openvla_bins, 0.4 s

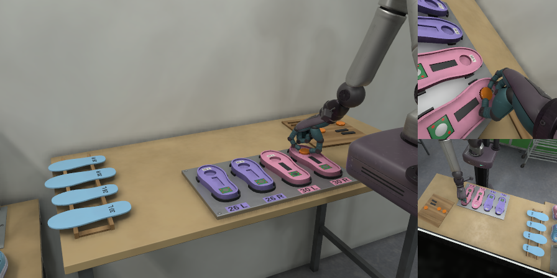R 303 42 1228, 1 92 40, -80 -23 56, 17, tips 17 24 107, 17 68 108, 6 45 64, -10 42 57, -22 41 52. Base. Camera 555, -1 -92 -40

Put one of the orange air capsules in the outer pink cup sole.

128 129 128 128 128 128 5 128 128 129 128 128 128 128 128 128 128 128 128 128 128 128 128 128 128
